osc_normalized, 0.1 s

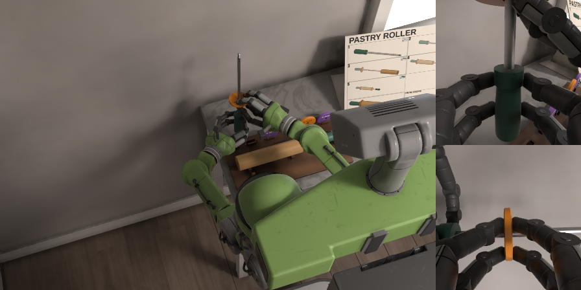R 619 70 228, 81 58 -8, 15 -7 99, 1, tips 18 -8 145, 18 9 146, -18 9 146, -18 -8 146. L 614 87 133, 65 -74 -16, -74 -67 8, 22, tips 18 19 145, 18 -19 146, -18 -19 146, -18 19 146. Base. Camera -333 400 1710, 48 -12 -87, -30 -95 -3

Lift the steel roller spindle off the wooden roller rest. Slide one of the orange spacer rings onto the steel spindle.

[-0.009, 0.005, -0.041, 0.000, 0.000, 0.000, 1.00, 0.000, 0.000, 0.000, 0.000, 0.000, 0.000, 0.000, 0.000, 0.000, 0.000, 0.000, 0.000, 0.000, 0.000, 0.000, 0.000, 0.000, 0.000, 0.88, 0.000, 0.000, 0.000, 0.000, 0.000, 0.000, 0.000, 0.000, 0.000, 0.000, 0.000, 0.000, 0.000, 0.000, 0.000]
